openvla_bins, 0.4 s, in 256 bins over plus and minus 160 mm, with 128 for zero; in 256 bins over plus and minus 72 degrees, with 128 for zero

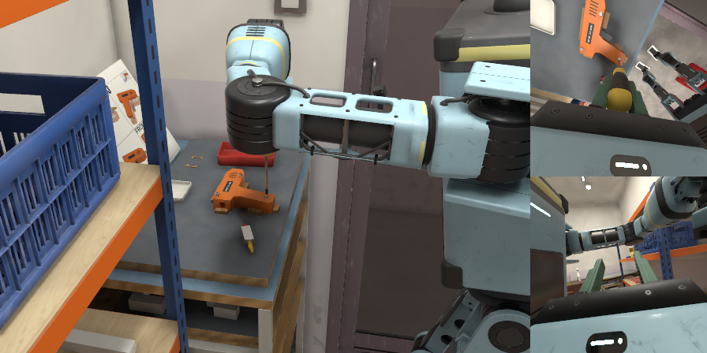R 193 -109 1076, -43 -4 -90, -87 -27 42, 52. L 1 -91 1160, 1 87 49, 100 2 -5, 29. Base. Camera 1571, 0 -87 -49

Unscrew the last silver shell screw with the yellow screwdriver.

128 128 128 128 128 128 120 126 127 131 128 205 170 0 128 128 128
